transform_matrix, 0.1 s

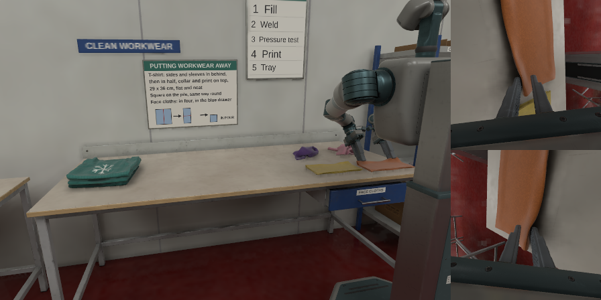R 517 -358 830, -62 0 -78, 78 0 -62, 22. L 516 -158 829, -63 0 -78, -78 0 63, 22. Base. Camera -812 908 1285, 95 -19 -24, -20 -98 -2
right matrix: -0.004 0.781 -0.625 0.517 1.000 0.002 -0.004 -0.358 -0.002 -0.625 -0.781 0.830; gripper: 0.022
left matrix: 0.006 -0.778 -0.628 0.516 -1.000 -0.005 -0.003 -0.158 -0.001 0.628 -0.778 0.829; gripper: 0.022
base: 0.000 0.000 0.000

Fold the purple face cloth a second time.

right matrix: -0.011 0.787 -0.616 0.515 1.000 0.008 -0.007 -0.358 -0.001 -0.616 -0.787 0.833
left matrix: 0.005 -0.785 -0.620 0.512 -1.000 -0.001 -0.006 -0.158 0.004 0.620 -0.785 0.833
